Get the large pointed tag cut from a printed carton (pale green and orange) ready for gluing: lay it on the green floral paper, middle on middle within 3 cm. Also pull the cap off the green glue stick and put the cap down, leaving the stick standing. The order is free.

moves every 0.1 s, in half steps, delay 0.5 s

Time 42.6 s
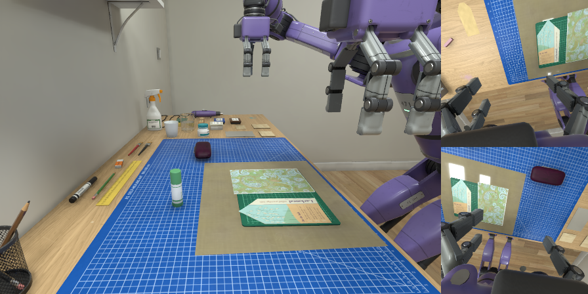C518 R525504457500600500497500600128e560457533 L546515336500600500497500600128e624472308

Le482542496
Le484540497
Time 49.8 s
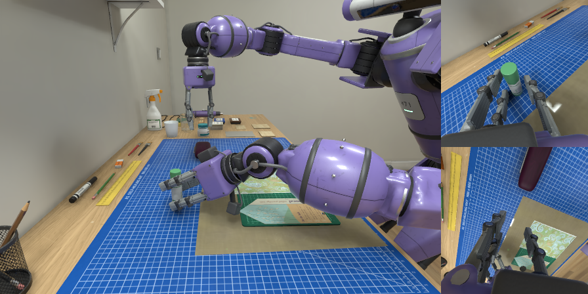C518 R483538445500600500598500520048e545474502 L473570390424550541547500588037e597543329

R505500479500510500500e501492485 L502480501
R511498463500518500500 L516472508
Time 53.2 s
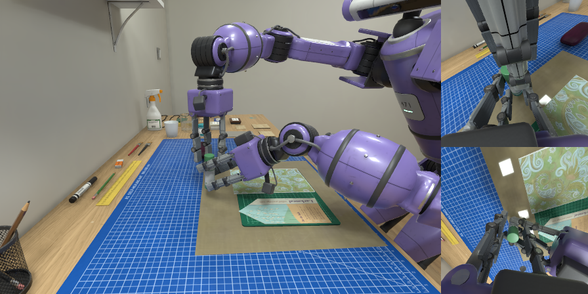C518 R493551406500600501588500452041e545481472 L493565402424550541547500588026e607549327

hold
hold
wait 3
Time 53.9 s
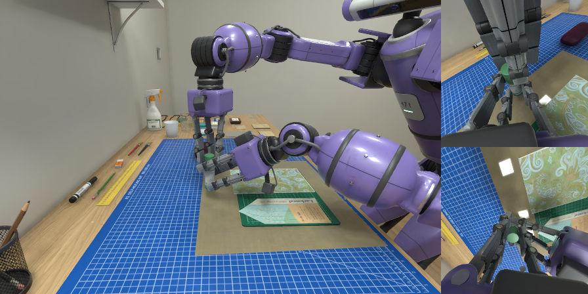C518 R493551406500600501588500452024e545481471 L493565402424550541547500588026e607549327

R500490500
R500484500
R500478500 L500504500498500499500
R499470497
R500474500
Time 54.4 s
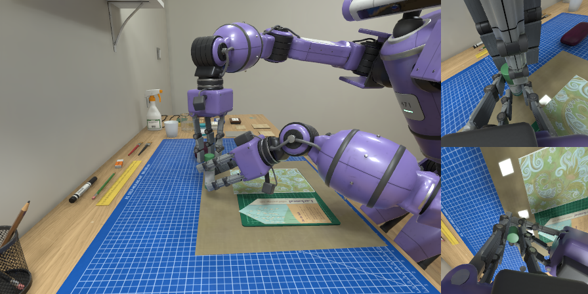C518 R493551406500600501588500452024e545481471 L493564402424550541547500588026e607549327

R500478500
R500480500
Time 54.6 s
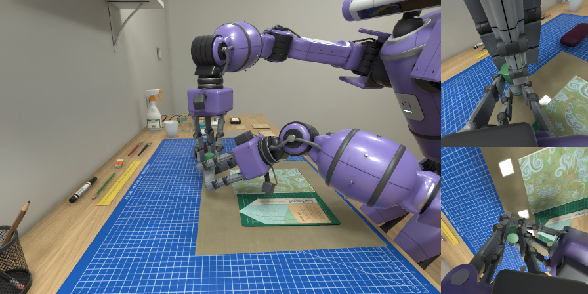C518 R493550406500600501588500452024e545480471 L493564402424549542548500588026e607548327

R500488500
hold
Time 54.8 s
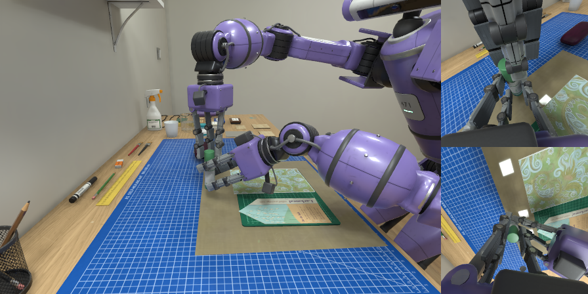C518 R493547406500600500588500452024e545478471 L493565402424550541547500588026e607549327

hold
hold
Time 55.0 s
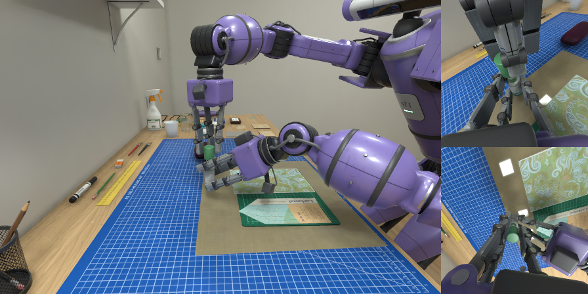C518 R493544406500600500588500452025e546477471 L493565402424550541547500588026e607549327

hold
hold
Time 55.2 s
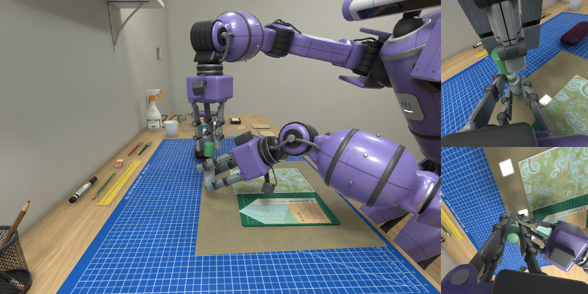C518 R493543406500600500588500452025e546476471 L493565402424550541547500588026e607549327

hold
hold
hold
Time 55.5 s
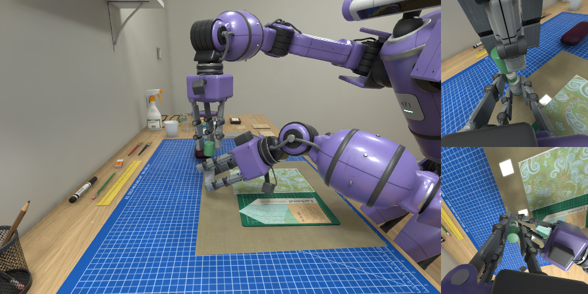C518 R493543406500600501588500452025e546476471 L493565402424550541547500588026e607549327

R496500511
R489500526 L498500499
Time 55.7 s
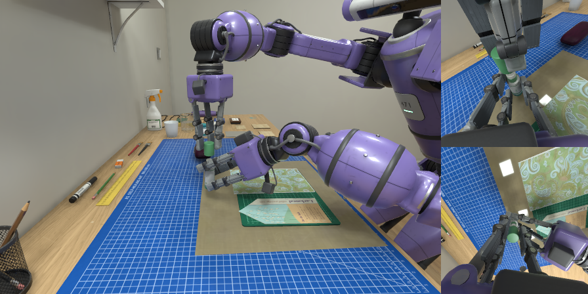C518 R493543406500600501588500452024e546476471 L493565402424550541547500588026e607549327

R481500548498500499500 L489500494
R474500567e493488550 L475500487
R466500584e495488557 L456500474
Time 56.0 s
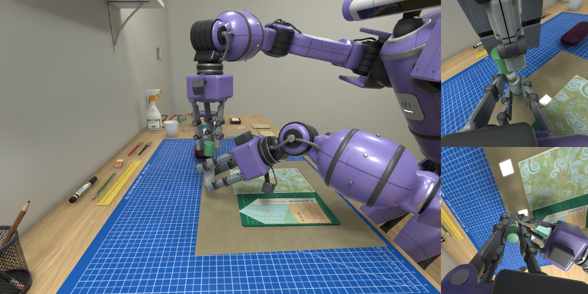C518 R493543406500600501588500452024e546476471 L493565402424550541547500588026e607549327

R464502591e494498559 L439500464
R465514594e496510560 L428500458e478486501
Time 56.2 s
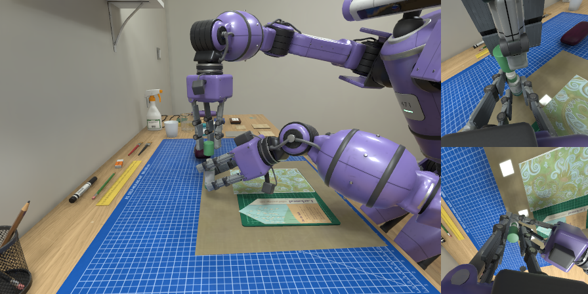C518 R492543408500600501588500453024e545476473 L493565402424550541547500588026e607549327

R465530587 L428504458e460472505
R474556561 L449514469
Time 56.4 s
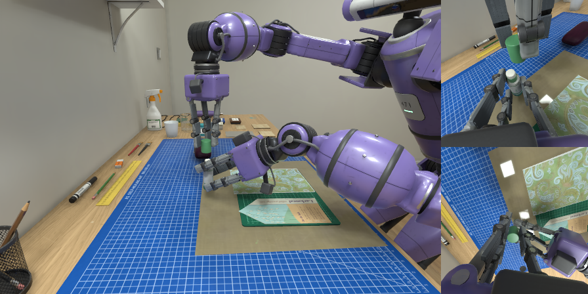C518 R490543415500600500588500453024e545475479 L491565400424550541547500588026e606548327

R489586532 L474526483
R496594511 L494528494
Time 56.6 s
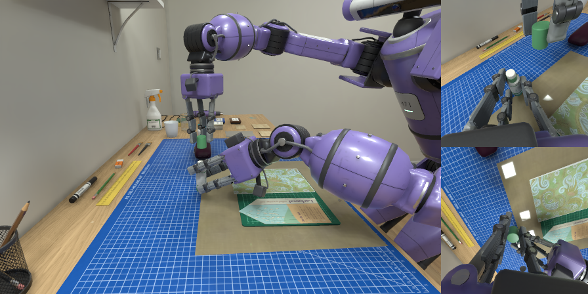C518 R486543425500600499588500453024e544475486 L484565396424550541548500588026e602545327

R499586502 L500518500
R501566498
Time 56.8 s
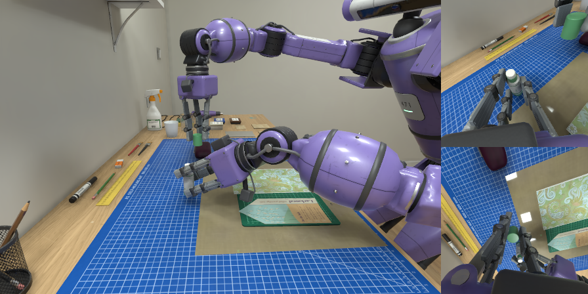C518 R482545435501600499588499453024e544477492 L476565392424550542548500588026e598542327

R501546498 L500502500
R500528500
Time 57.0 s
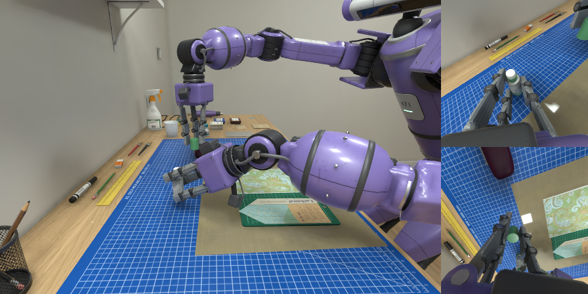C518 R480555439501600500588499452024e543482493 L473568390424550541548500588026e596542328

R500518500
R500508500
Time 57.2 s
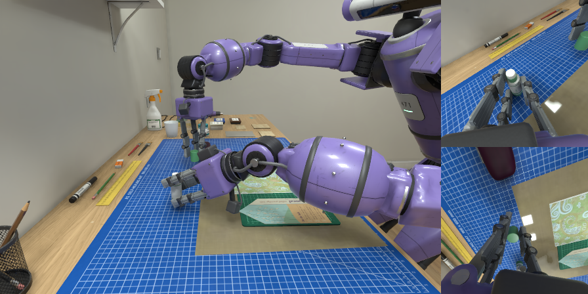C518 R480564439501600500588499453024e543487493 L473570390424550541548500588026e596543328

hold
R500500500
